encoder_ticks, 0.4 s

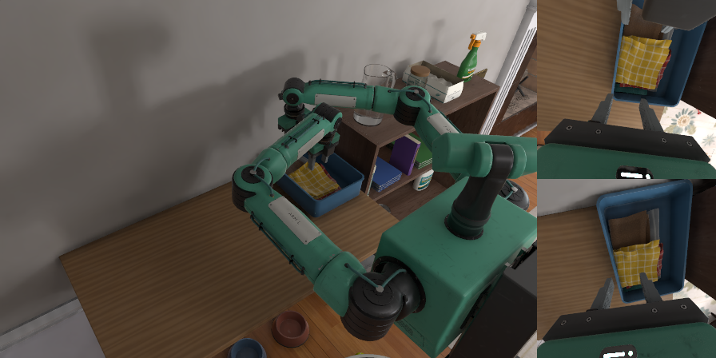R joints 102 17 -102 61 101 -93 -135, 735 -134 229, -3 -10 -99, -4 -99 10, 48. L joints 95 4 -88 81 88 -86 76, 605 -123 227, 13 -11 -99, -3 -99 10, 49. Torso joints 654. Base. Camera -169 749 1158, 57 -49 -66, -62 -78 4
3203,2242,890,2746,3192,987,513,48,3132,2090,1049,2964,3054,1074,2908,49,654,0,0,2048

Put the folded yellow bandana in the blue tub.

3222,2299,902,2909,3208,1002,696,59,3147,2197,1045,3108,3075,1058,2933,60,654,0,0,2048
